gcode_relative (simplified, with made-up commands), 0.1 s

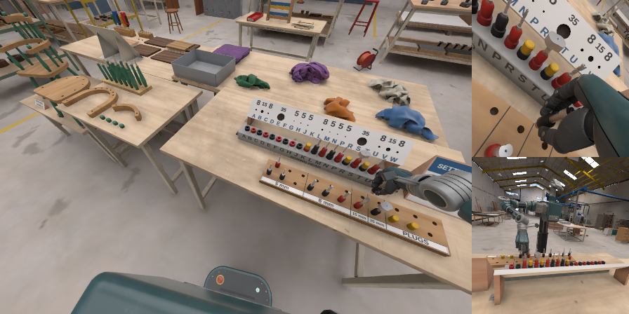R 490 -415 88, 0 -1 -100, 99 -15 0, 11, tips 15 33 124, 24 59 125, 6 59 125, -10 42 57, -22 41 52. Base. Camera 125 11 614, 60 13 -79, 22 -98 0

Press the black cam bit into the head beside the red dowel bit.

G91 G1 X17.5 Y-12.0 Z4.1 A0.0 B0.1 C-1.0 S0.0
